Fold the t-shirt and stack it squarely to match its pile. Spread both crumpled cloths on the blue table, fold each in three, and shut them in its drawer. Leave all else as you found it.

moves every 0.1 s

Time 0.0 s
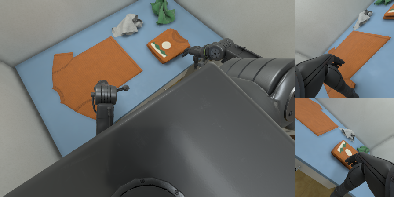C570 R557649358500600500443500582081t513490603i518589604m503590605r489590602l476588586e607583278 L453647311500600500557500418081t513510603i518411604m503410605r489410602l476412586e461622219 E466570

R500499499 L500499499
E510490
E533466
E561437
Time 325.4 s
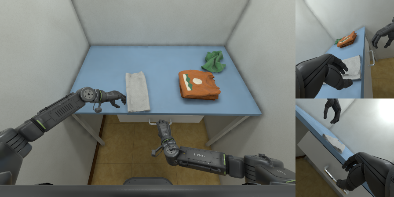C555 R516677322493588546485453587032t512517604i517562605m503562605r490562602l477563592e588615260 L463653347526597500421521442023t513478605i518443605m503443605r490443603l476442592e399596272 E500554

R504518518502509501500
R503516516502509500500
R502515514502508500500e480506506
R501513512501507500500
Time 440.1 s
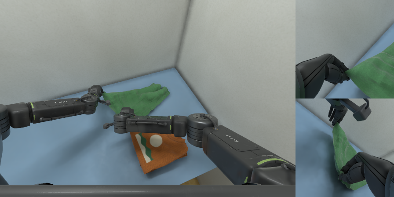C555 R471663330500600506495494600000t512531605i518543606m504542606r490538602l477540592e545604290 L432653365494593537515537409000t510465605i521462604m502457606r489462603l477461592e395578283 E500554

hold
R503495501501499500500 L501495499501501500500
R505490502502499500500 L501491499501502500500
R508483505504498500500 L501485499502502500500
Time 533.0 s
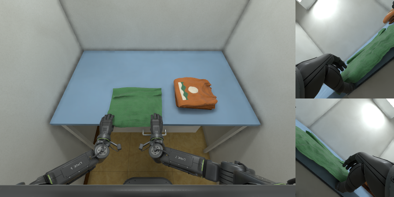C555 R508671331500574567499433574045t512510604i518567605m503568605r490569602l477570591e571622256 L449672330499575566501566425045t513489605i518432605m504432605r490431602l477430592e405615239 E500554

R501493499 L499491499
R501494499 L499491498
R501495498 L499492498
R501495498 L500493498
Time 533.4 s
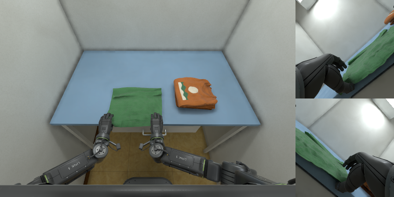C555 R508670331500574567499433574045t512510604i518567605m503568605r490569602l477570591e572622256 L449670330499575566501566425045t513489605i518432605m504432605r490431602l477430592e404614238 E500554

R501496498 L500494498
hold
L500497498
hold
L500499499
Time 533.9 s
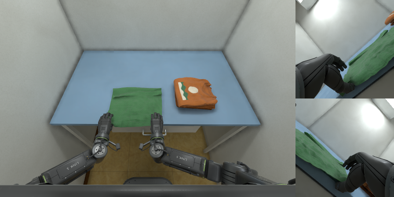C555 R508669331500574567499433574045t512510604i518567605m503568605r490569602l477570591e573622256 L449669330499575566501566425045t513489605i518432605m504432605r490431602l477430592e403613238 E500554

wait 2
L501500499
L501501498
L501502498
L501503497
L502504497
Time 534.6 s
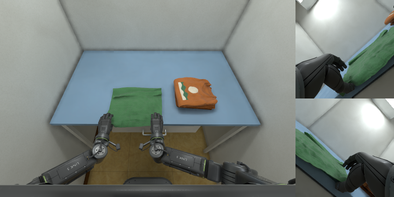C555 R508669330500574567499433574045t512510604i518567605m503568605r490569602l477570591e573622256 L449669330499575566501566425045t513489605i518432605m504432605r490431602l477430592e403613238 E500554

L502505497
L503506497
L504507497
L505507498
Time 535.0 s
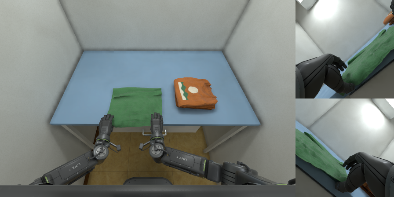C555 R508669331500574567499433574045t512510604i518567605m503568605r490569602l477570591e573622256 L450671329499575566501566425045t513489605i518432605m504432605r490431602l477430592e404614238 E500554

L505507499
L506506500
L507506501
L508504502
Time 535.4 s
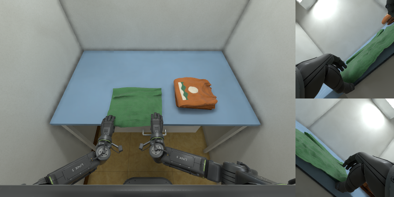C555 R508669331500574567499433574045t512510604i518567605m503568605r490569602l477570591e573622256 L451674329499575566501566425045t513489605i518432605m504432605r490431602l477430592e407615238 E500554

L507501503
L506499504
L504496504
L502494502
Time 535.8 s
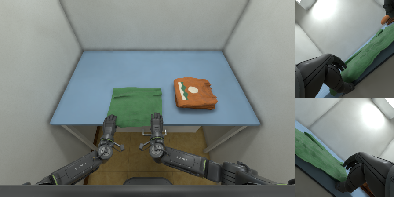C555 R508669330500574567499433574045t512510604i518567605m503568605r490569602l477570591e572622256 L453674330499575566501566425045t513489605i518432605m504432605r490431602l477430592e408616239 E500554

L500491499
L498491496
L498491495
L497491495
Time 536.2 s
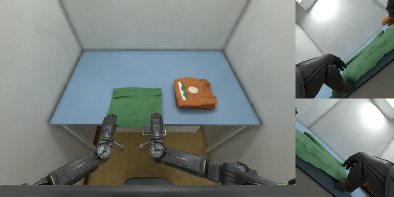C555 R508669330500574567499433574045t512510604i518567605m503568605r490569602l477570591e572622256 L453671330499575566501566425045t513489605i518432605m504432605r490431602l477430592e407616238 E500554

L497492495
L495493496
L495494497
L494495499e493495502
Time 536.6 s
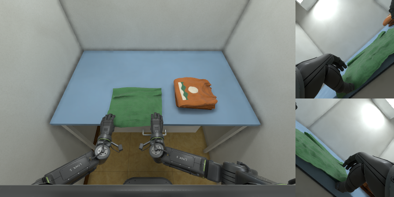C555 R508669331500574567499433574045t512510604i518567605m503568605r490569602l477570591e572622256 L452669329499575566501566425045t513489605i518432605m504432605r490431602l477430592e405614237 E500554

L494496500
L494497501
R500499499 L495498501
hold
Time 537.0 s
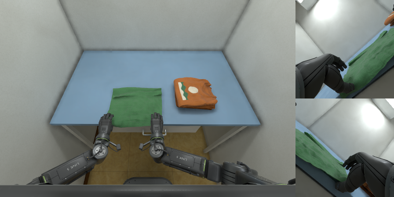C555 R508669331500574567499433574045t512510604i518567605m503568605r490569602l477570591e573622256 L450668329499575566501566425045t513489605i518432605m504432605r490431602l477430592e403613238 E500554

L497499500
R501499499
hold
hold
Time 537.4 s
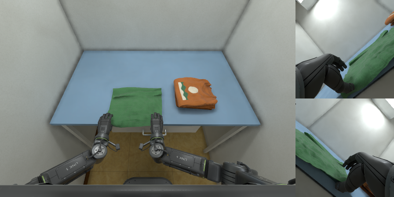C555 R508669330500574567499433574045t512510604i518567605m503568605r490569602l477570591e573622256 L449668329499575566501566425045t513489605i518432605m504432605r490431602l477430592e402613238 E500554

hold
L500500498
L500501495
L500503493
L500505491
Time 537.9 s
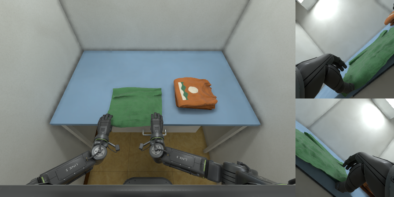C555 R508669330500574567499433574045t512510604i518567605m503568605r490569602l477570591e573622256 L449669328499575566501566425045t513489605i518432605m504432605r490431602l477430592e402612237 E500554

L499507491
L499509492
L499510494
L500511496
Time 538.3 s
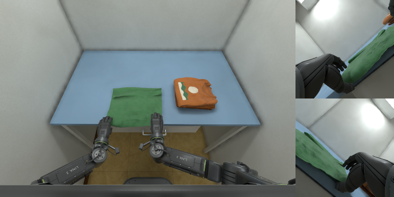C555 R508669330500574567499433574045t512510604i518567605m503568605r490569602l477570591e573622256 L448672326499575566501566425045t513489605i518432605m504432605r490431602l477430592e403613236 E500554

L500512497
L501512498
L501510499
L501507499
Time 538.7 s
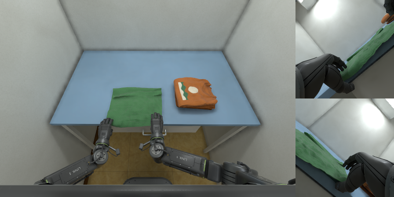C555 R508669330500574567499433574045t512510604i518567605m503568605r490569602l477570591e573622256 L448676326499575566501566425045t513489605i518432605m504432605r490431602l477430592e405614237 E500554

L500504499
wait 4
L501500499
L501501499
hold
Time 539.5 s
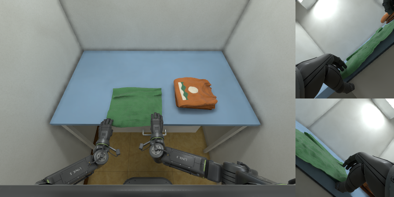C555 R508669330500574567499433574045t512510604i518567605m503568605r490569602l477570591e573622256 L448677325499575566501566425045t513489605i518432605m504432605r490431602l477430592e405615237 E500554

L500502500
L500502501
L500502503
L501502505
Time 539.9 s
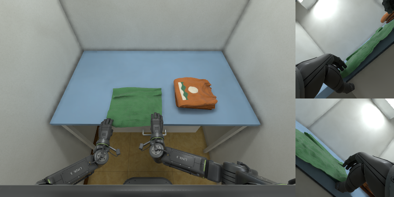C555 R508669331500574567499433574045t512510604i518567605m503568605r490569602l477570591e573622256 L448677326499575567501567425046t513489605i518431605m504431605r490431602l477430592e406615237 E500554

L501501506
L500501506i499501501
L500501505m500502500
L500501504500500500500
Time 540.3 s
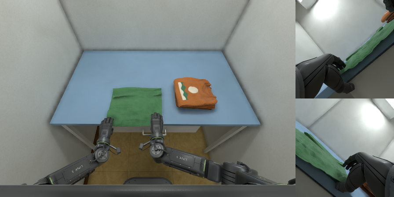C555 R508669331500574567499433574045t512510604i518567605m503568605r490569602l477570591e573622256 L448677328499574567501567426046t513489605i518431605m503430605r490431602l477430592e406615239 E500554

Li500502500
Li500503500m500503500
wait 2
L500501499
L500501498i501503499m500503499
L500501497
L500500496m500504499
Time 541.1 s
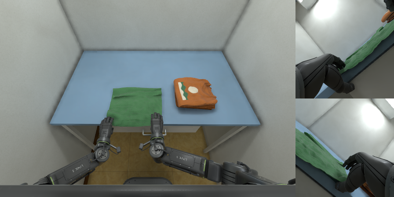C555 R508669331500574567499433574045t512510604i518567605m503568605r490569602l477570591e573622256 L448677328499574567501567426046t513489605i518431605m503431605r490431602l477430592e407615239 E500554

L500499497i500503500
L500497498i500503500
L500495500i500503500
L500493502
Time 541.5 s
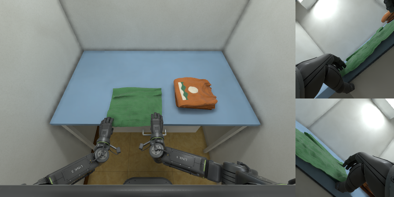C555 R508669330500574567499433574045t512510604i518567605m503568605r490569602l477570591e573622256 L448677328500574567501567426043t513489605i518434605m503434605r490431602l477430592e406615238 E500554

L501491503i500500501
L501491505i500498501m500498501
L501491505i500498500
L501491505
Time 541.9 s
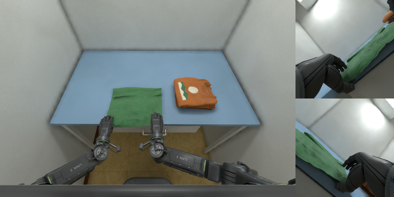C555 R508669330500574567499433574045t512510604i518567605m503568605r490569602l477570591e573622256 L448674329499575567501567425044t513489605i518433606m503433605r490431602l477430592e405615238 E500554

L501491504m500499500
L501491502m500499500
L501491501
L501491500
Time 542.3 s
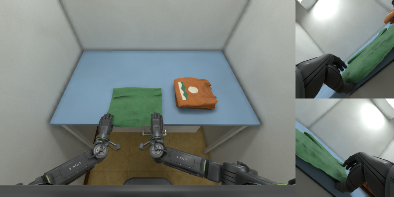C555 R508669330500574567499433574045t512510604i518567605m503568605r490569602l477570591e573622256 L449671330500575567501567425045t513489605i518432605m503432605r490431602l477430592e404614238 E500554

L500492500
L500493499
L500494499
L500495499
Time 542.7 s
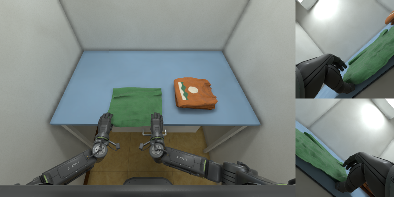C555 R508669330500574567499433574045t512510604i518567605m503568605r490569602l477570591e573622256 L448669331499575567501567425045t513490605i518432605m503432605r490431602l477430592e403613238 E500554

hold
hold
L501499499
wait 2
R500500498t500506500i500495500m500495500r500495500l500494500 L501500498t500495500i500505500m500505500r500505500l500505500
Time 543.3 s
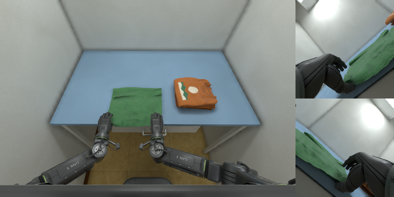C555 R508669330500574567499433574045t512510604i518567605m503568605r490569602l477570591e573622256 L448669331499575567501567425045t513489605i518432605m503432605r490431602l477430592e403613238 E500554

R500501497 L501501497
R500502497i500495500m500495500r500495500l500494500 L501502497t500495500i500505500m500505500r500505500l500505500
R501502497t500504500i500495500m500495500r500495500l500494500 L500502496t500495500i500505500m500505500r500505500l500505500
R501502497t500504500i500495500m500495500r500495500l500494500 L500502496t500496500i500505500m500505500r500505500l500505500
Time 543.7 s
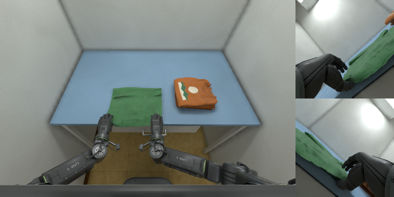C555 R508670330500574567499433574032t512517604i518561605m503562605r490562602l477561591e572622255 L449669330500575567501567425032t513483605i518439605m503439605r490438602l476437592e403613238 E500554

R501502496i500495500m500495500r500495500l500494500 L500502496t500495500i500505500m500505500r500505500l500505500
R501502496t500504500i500495500m500495500r500495500l500495500 L501502496t500495500i500505500m500505500r500505500l500505500
R500502496t500504500i500495500m500495500r500495500l500495500 L501502496t500495500i500504500m500505500r500505500l500505500
R500502497t500504500i500495500m500495500r500495500l500495500 L501502496t500495500i500505500m500505500r500505500l501505500
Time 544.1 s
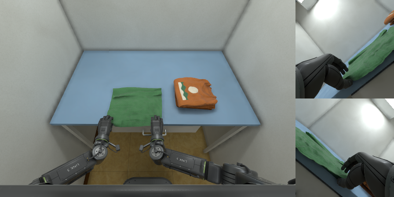C555 R508670329500574567499433574021t513521604i518555605m503555605r490556602l477555591e572622255 L449670329499575567501567425021t513478605i518445605m504445605r490444602l476443592e403613237 E500554

R500502497t500504500i500495500m500495500r500495500l500495500 L500502496t500495500i500505500m500505500r500505500l501505500
R500502496t500504500i500495500m500495500r500495500l500495500e500500502 L500503496t500494500i500505500m500505500r500505500l500505500
R501502496t500504500i500495500m500495500r500495500l500495500 L500503496t500494500i500505500m500505500r500505500l500505500
R501502496t500505500i500494500m500495500r500495500l500495500 L501502496t499494500i500505500m500505500r500505500l500505500
